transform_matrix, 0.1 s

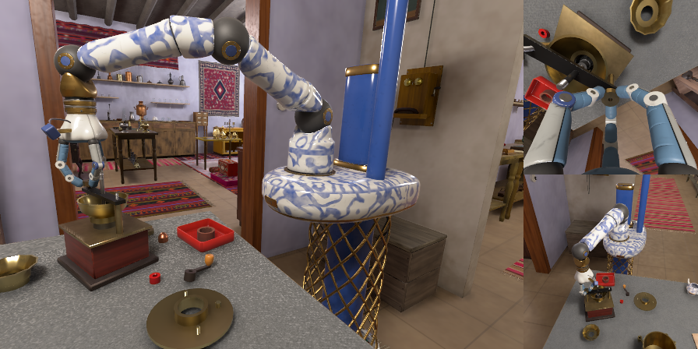R 649 -87 975, -1 2 -100, 42 -91 -2, 20, tips 0 -18 146, 16 8 146, -15 9 146. Base. Camera 641 644 1140, -52 -83 -22, -85 53 4
matrix: 0.909 0.418 -0.008 0.649 0.418 -0.908 0.020 -0.087 0.001 -0.022 -1.000 0.975; gripper: 0.020; thumb: 0.000 -0.018 0.146; index: 0.016 0.008 0.146; middle: -0.015 0.009 0.146
base: 0.000 0.000 0.000

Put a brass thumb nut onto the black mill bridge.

matrix: 0.998 -0.067 -0.006 0.649 -0.067 -0.998 0.022 -0.088 -0.008 -0.022 -1.000 0.974; gripper: 0.005; thumb: 0.000 -0.001 0.137; index: -0.001 -0.003 0.136; middle: 0.000 -0.006 0.136
